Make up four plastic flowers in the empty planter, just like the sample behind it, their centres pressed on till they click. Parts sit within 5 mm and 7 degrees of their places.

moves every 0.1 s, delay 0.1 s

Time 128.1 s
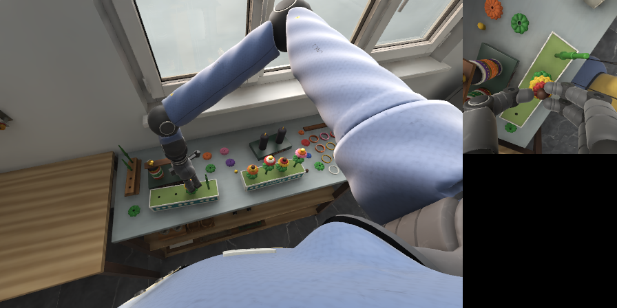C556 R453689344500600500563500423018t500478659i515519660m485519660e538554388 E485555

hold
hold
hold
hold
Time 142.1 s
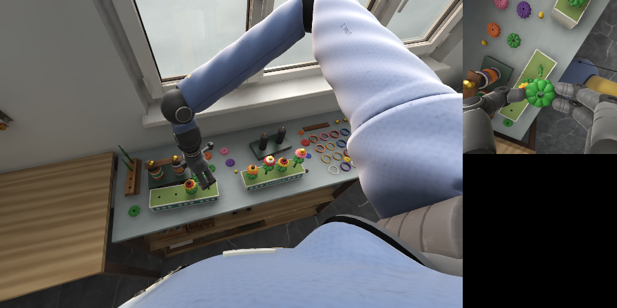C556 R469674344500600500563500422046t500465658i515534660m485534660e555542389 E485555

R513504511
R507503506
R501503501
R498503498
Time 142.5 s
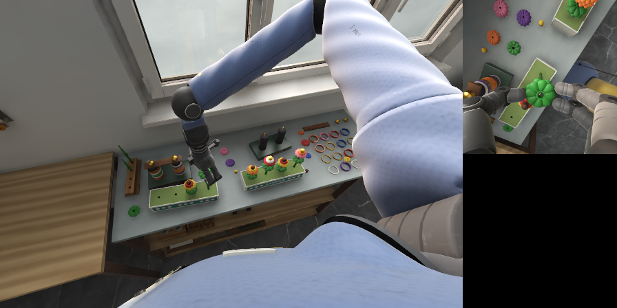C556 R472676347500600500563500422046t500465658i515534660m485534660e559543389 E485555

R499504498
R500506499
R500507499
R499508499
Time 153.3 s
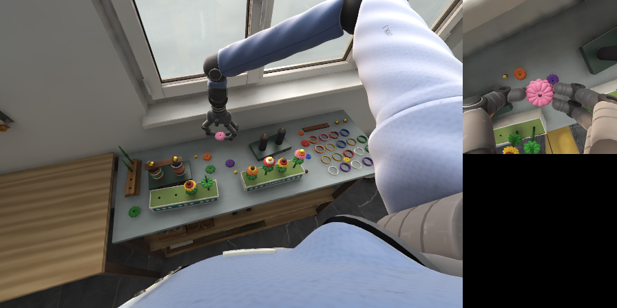C556 R486676398500600501597501477044t500465659i515532660m485532660e581539386 E485555

R487472464499515500500e497490500
R485482457499518500500
R483488452499518500500
R482493448499517499500
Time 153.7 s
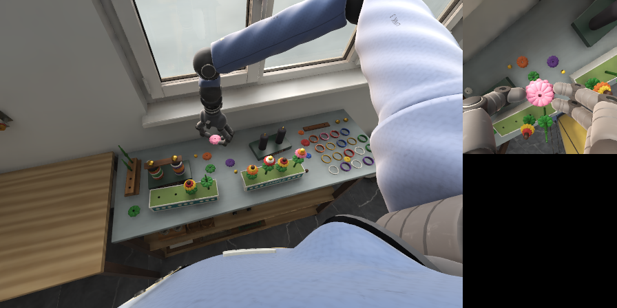C556 R480668382499600501589501454044t500465659i515532660m485532660e578537386 E485555

R482497448499516499500
R483500450499517500500
R484500453499518500500e477510503
R487501459499519500500e478508502
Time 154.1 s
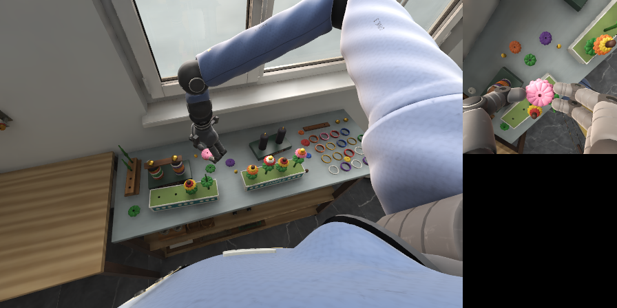C556 R473668362500600500575500434044t500465659i515532660m485532660e568540388 E485555

R488502464499517500500e481509502
R487505462499511500500e478512502
R486506460e474511502
R489510468
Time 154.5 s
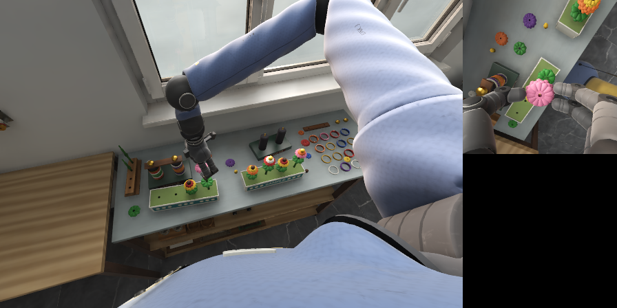C556 R468670346500600500563500422044t500465659i515532660m485532660e557544389 E485555

R493510480
R498506491
hold
R500499499
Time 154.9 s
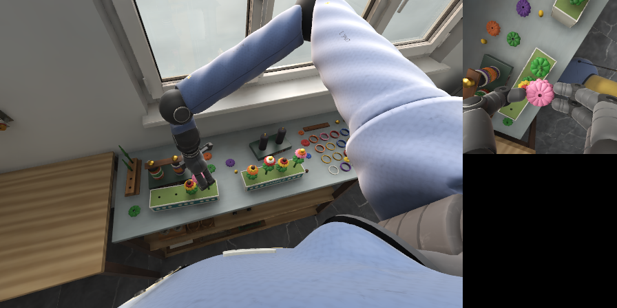C556 R466673341500600500563500422044t500465659i515532660m485532660e553547389 E485555

hold
hold
hold
hold
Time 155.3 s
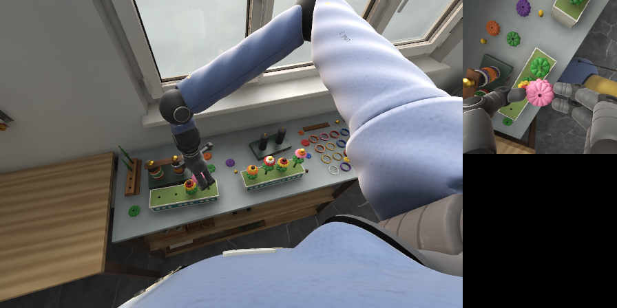C556 R466673341500600500563500422044t500465659i515532660m485532660e553547389 E485555

hold
hold
R506501505
R512503510
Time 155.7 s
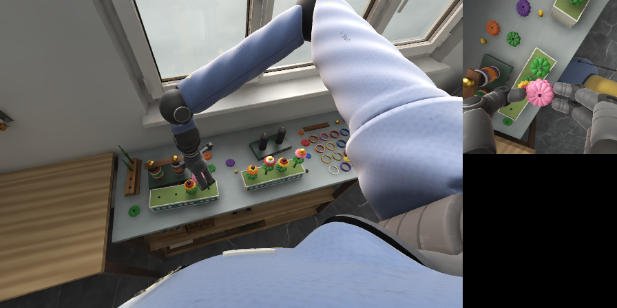C556 R467674342500600500563500423044t500465659i515532660m485532660e554548389 E485555

R516504513
R513504511
R507503506
R501503501
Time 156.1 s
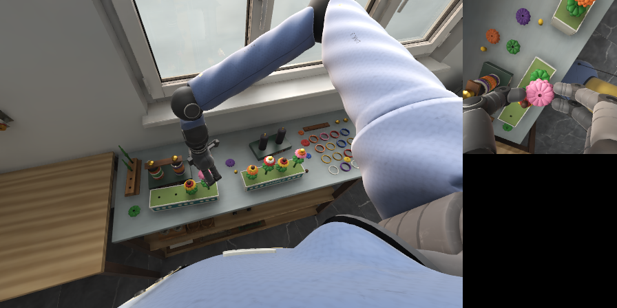C556 R472676347500600499563500423044t500465659i515532660m485532660e562549389 E485555

R499502499501500500500
R499502498
R499502498
R499502499
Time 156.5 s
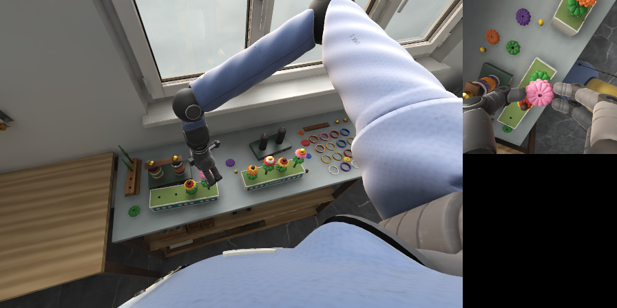C556 R473677347500600500563500423044t500465659i515532660m485532660e562550389 E485555

hold
R499500499
hold
hold
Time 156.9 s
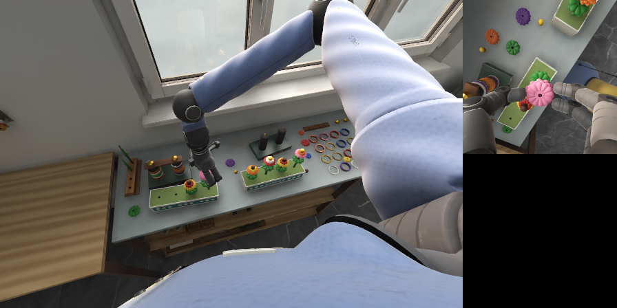C556 R472678347500600500563500423044t500465659i515532660m485532660e561550389 E485555

hold
R500504499
R500510499
R500513499
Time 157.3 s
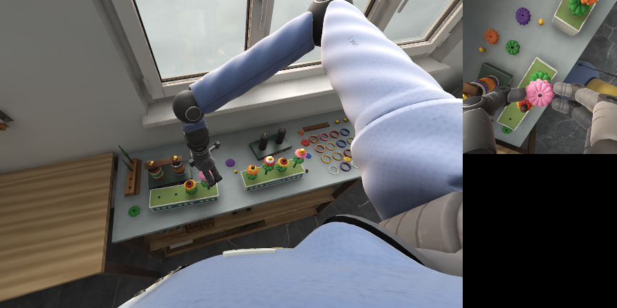C556 R472680347500600500563500422044t500465659i515532660m485532660e562552389 E485555

R499511499
hold
hold
hold
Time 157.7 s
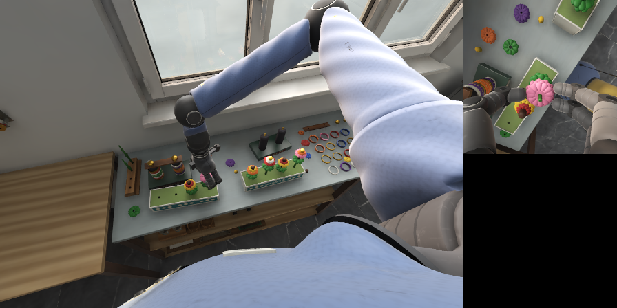C556 R472683347500600500563500423044t500465659i515532660m485532660e561554389 E485555

R500499498
hold
hold
hold
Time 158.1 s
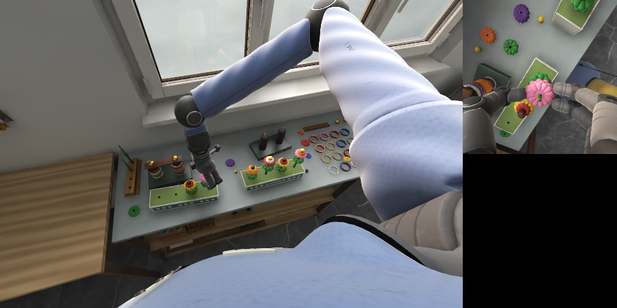C556 R473683347500600500563500423044t500465659i515532660m485532660e561554389 E485555

Rt500501499i500499500m500499500
Rt500501500i500499500m500499500
Rt500498503i500502500m500502500
Rt500498504
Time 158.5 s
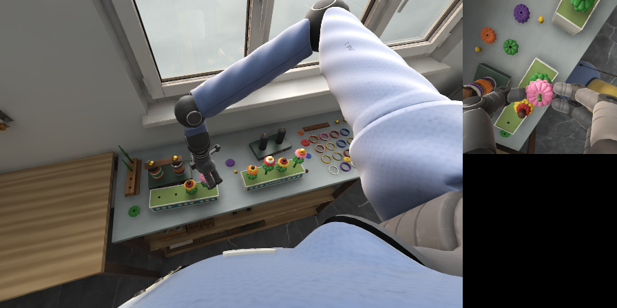C556 R473683347500600500563500423045t500464660i515532660m485532660e561554389 E485555

Ri500502500
Rt500500499i500503502m500502502
Rm500502502
Ri500502502m500502502
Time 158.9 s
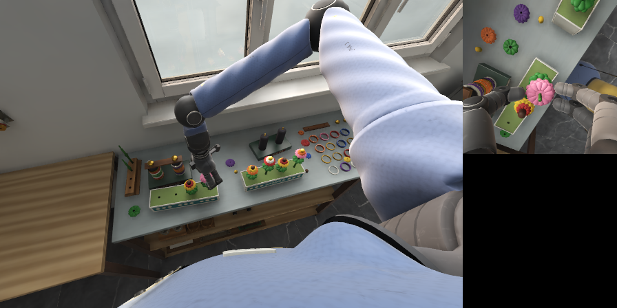C556 R473683347500600500563500423049t500463662i515535661m485535661e561554389 E485555

hold
Rt500499500
hold
hold
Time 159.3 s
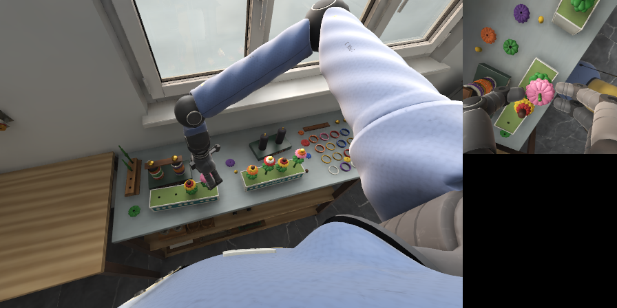C556 R473683347500600500563500423051t500463661i515536662m485536662e561554389 E485555

hold
R499499499
hold
hold
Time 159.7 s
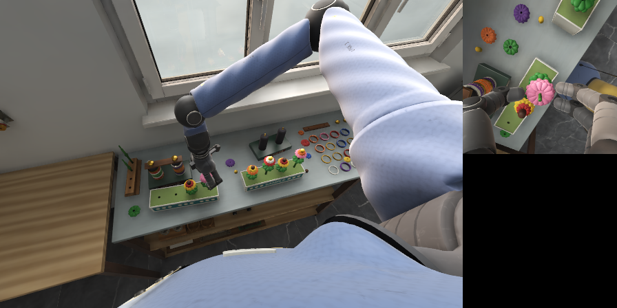C556 R472683347500600500563500423051t500462661i515536662m485536662e561554389 E485555

R499491499t500505497i500496498m500496498
R499482499t500513497i500488498m500488498
R499474499e503479500
R496472499i500494499m500494499
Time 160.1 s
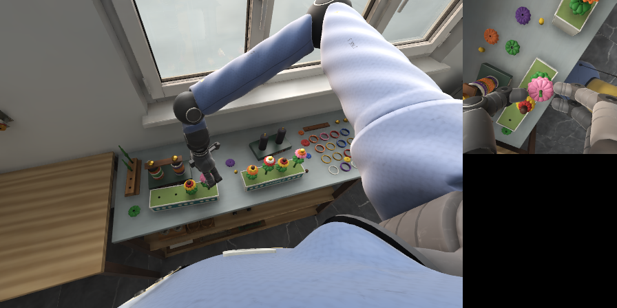C556 R472677347500600500563500423032t500473659i515527661m485527660e562550389 E485555

R486474503t500501500
R475480507500499500500t500503499i500497499m500497499
R462487512500494499500t500499500i500497500m500497500
R453493515500489499500t500502499i500496499m500496499
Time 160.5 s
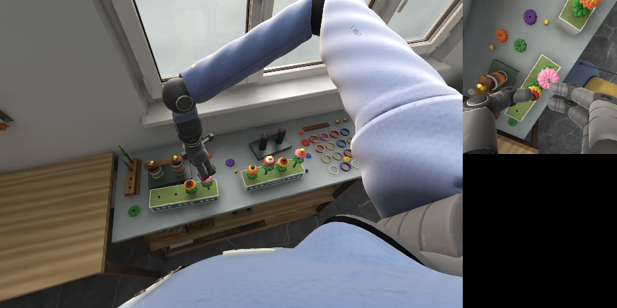C556 R463669350500600500566500425025t500476658i515524660m485524660e554543389 E485555

R446496517500487500500t500508496i500492497m500492497e458497498
R446498517500489500500t500501500i500499500m500499500e458496497
R446498518500490501500t500504499i500496499m500496499
R446498518501490501500t500496503i500504502m500503502
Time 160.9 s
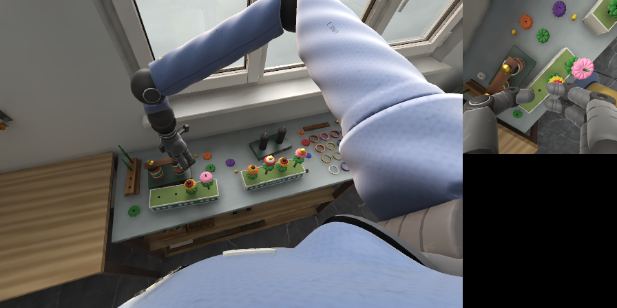C556 R441668358501600499578499437018t500479657i515519659m485520659e536541388 E485555

R446499517501490501500
R445499517501490501500
R445499518501490501500
R445499518501489501500m500501500e453497486
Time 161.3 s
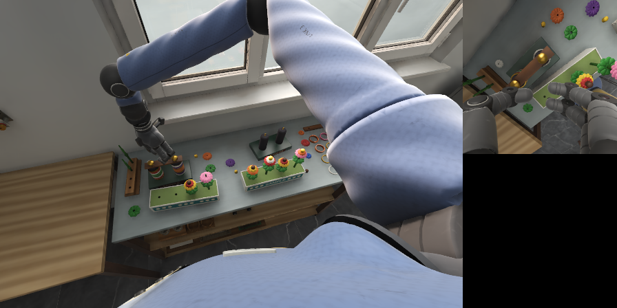C556 R419668367500600499586499449023t500476659i515522660m485522660e517542384 E485555

R445500517501488501500e452498484
R445500518501487501500
R446501518501486501500
R446503518501484501500
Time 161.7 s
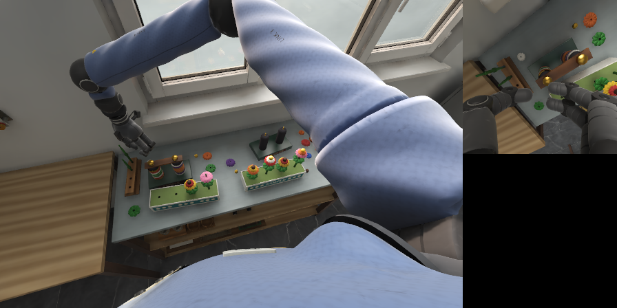C556 R396668375500600499594499466024t500476659i515523660m485522660e497540377 E485555

R447504517501486501500
R448506517502490501500
R451509516502495501500
R456513515
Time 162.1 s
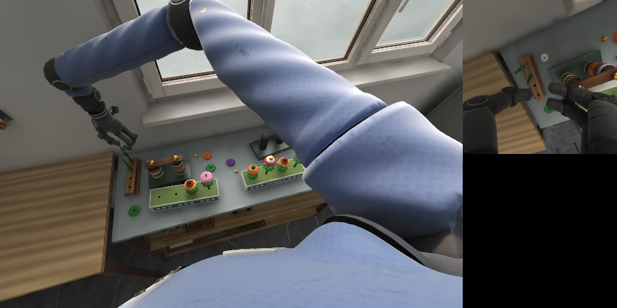C556 R375671383500600499598499481024t500476659i515523660m485522660e475544365 E485555

R470516510
R483516506
R495510502
hold
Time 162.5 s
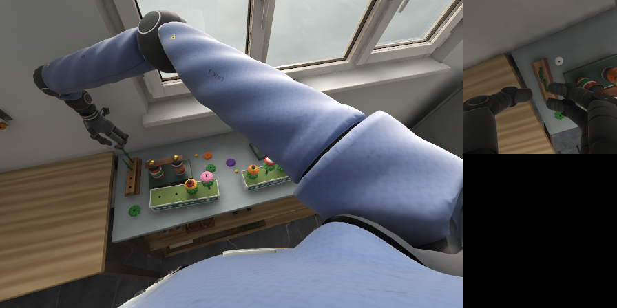C556 R366677386500600499598500481024t500476659i515523660m485522660e465551357 E485555

hold
hold
R501499499500500500500
hold
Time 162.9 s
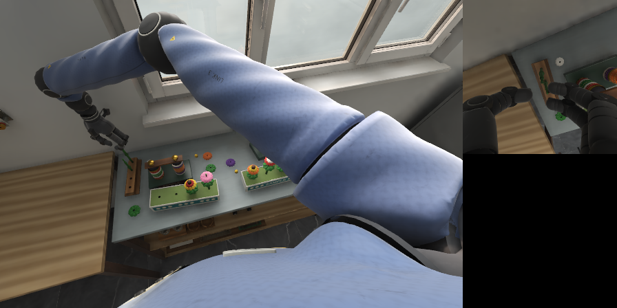C556 R366677386500600500598500481024t500476659i515523660m485522660e465551358 E485555

hold
hold
R501498499
hold
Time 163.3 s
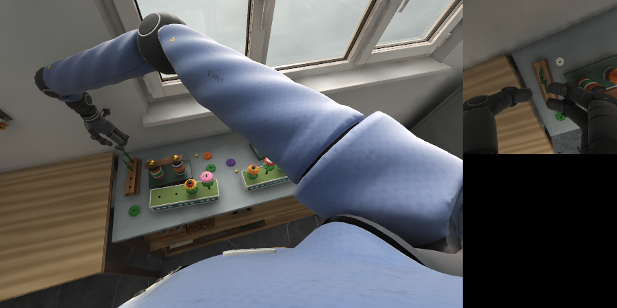C556 R366677386500600500598500481024t500476659i515523660m485522660e465551358 E485555

hold
hold
hold
hold
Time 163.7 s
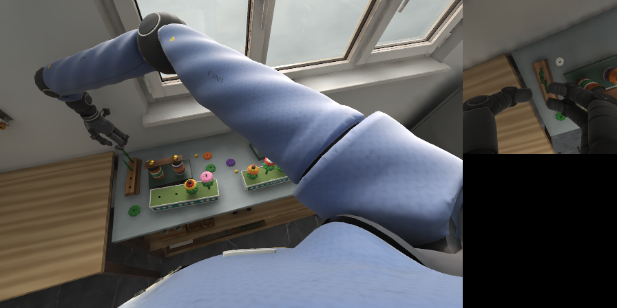C556 R366677386500600500598500481024t500476659i515523660m485522660e465551358 E485555

R502498499
hold
hold
R501499499
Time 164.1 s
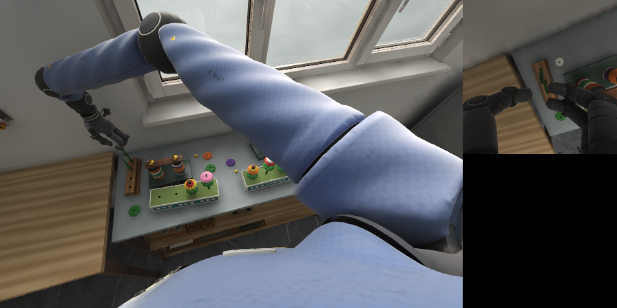C556 R366677386500600500598500481024t500476659i515523660m485522660e465551358 E485555

hold
hold
Re498511499
Re500519500
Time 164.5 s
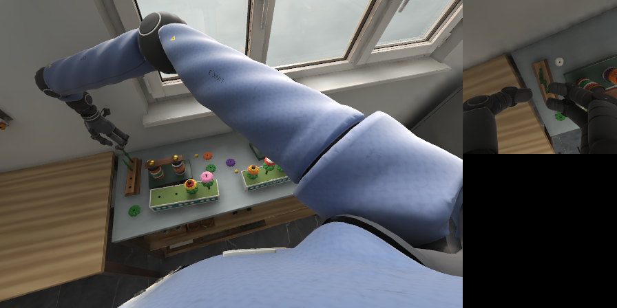C556 R366677386500600500598500481024t500476659i515523660m485522660e465552358 E485555

Re503523500
Re502526500
Re501525498
Re500524497
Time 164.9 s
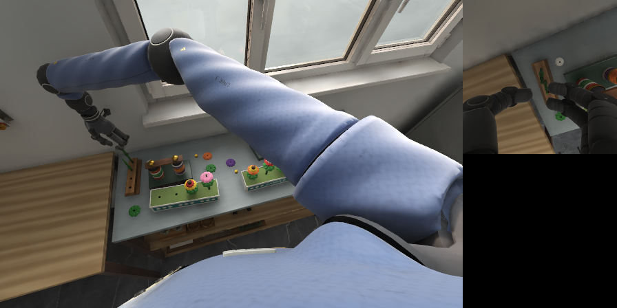C556 R366678386500600500598500481024t500476659i515523660m485522660e467561359 E485555

R500498499e498522495
Re499524495
R501498500e498520495
R502504504e496513494
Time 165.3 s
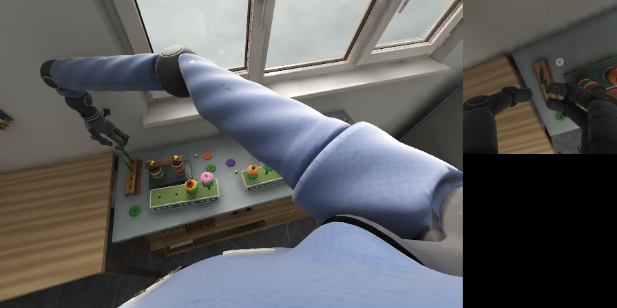C556 R366677386500600500598500481024t500476659i515523660m485522660e468570359 E485555

R503510509e493502494
R502517508e492498493
R501520504e490500492
R501524500e491506491
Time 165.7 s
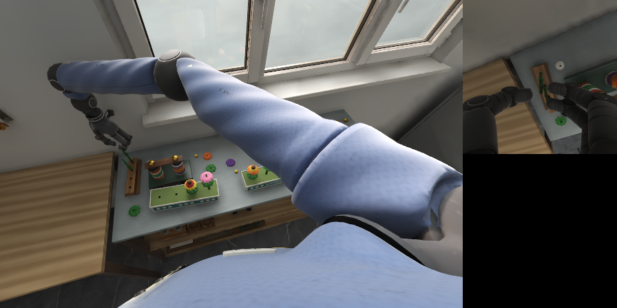C556 R367684389500600499598500481024t500476659i515523660m485522660e466570357 E485555

R501528500
R501531499
R501524499
R501510499
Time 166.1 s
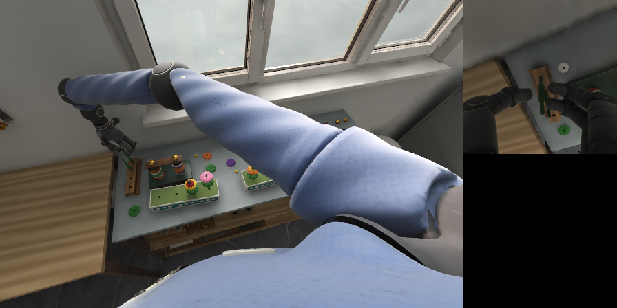C556 R367696390500600499598500481024t500476659i515523660m485522660e463576353 E485555

hold
hold
hold
hold
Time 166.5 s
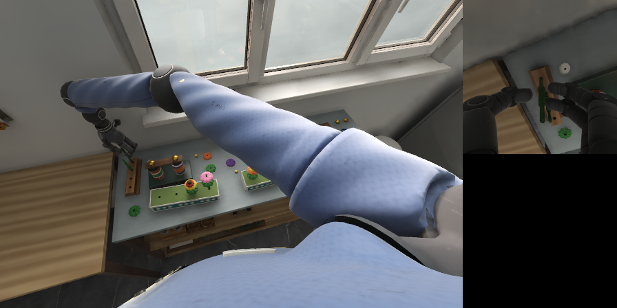C556 R367697390500600500598500481024t500476659i515523660m485522660e463576353 E485555

R502498499 B500501500
R505498499 B501503500
R508499499 B502506500
R510499499 B503509500
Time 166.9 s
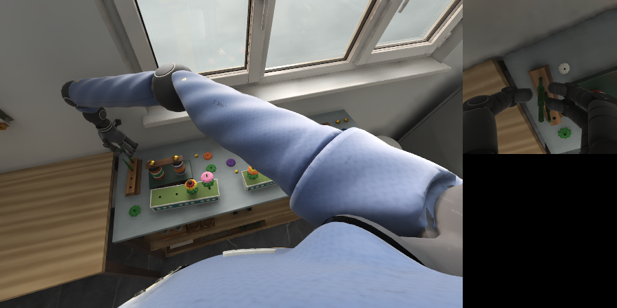C556 R368697390500600500598500481024t500476659i515523660m485522660e464576354 E485555

R511499498e512505508 B503511500
R513499499 B503512500
R515499498 B504513500
R516498499 B504515500
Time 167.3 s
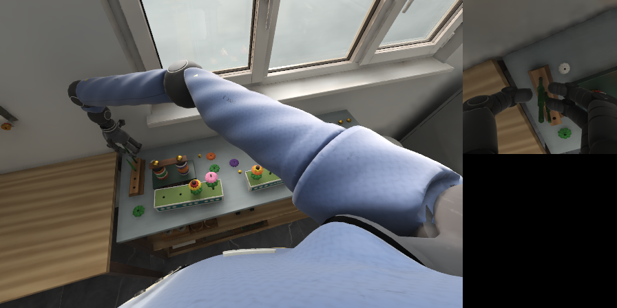C556 R373697389500600500598500481024t500476659i515523660m485522660e471577359 E485555

R516498499 B505515500
R516499499 B505515500
R515499499 B504514500
R515499499 B503514500
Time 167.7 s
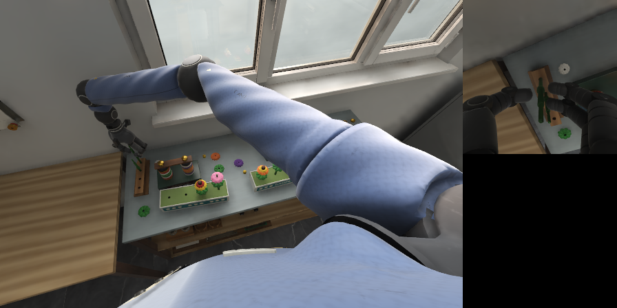C556 R380697389500600500598500481024t500476659i515523660m485522660e481577365 E485555

R512498498 B503512500
R511498498 B503510500
R508499498 B503507500
R506499500 B502505500
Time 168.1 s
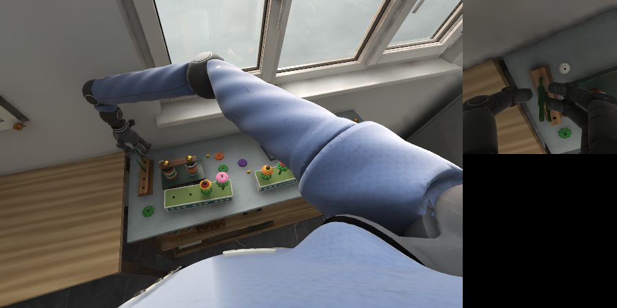C556 R385697389500600500598500481024t500476659i515523660m485522660e486577369 E485555

hold
R502498499
R501498498
hold
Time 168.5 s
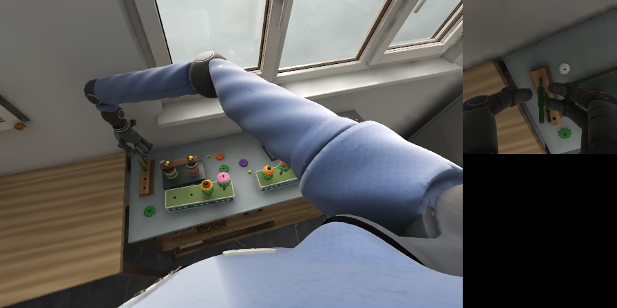C556 R385697389500600500598500481024t500476659i515523660m485522660e486577369 E485555

hold
hold
R500505499
R500511498
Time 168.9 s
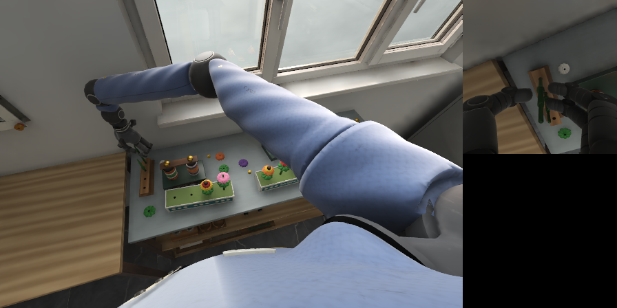C556 R385698389500600500598500481024t500476659i515523660m485522660e486577368 E485555

R500514498
R499511498
R500506498
hold
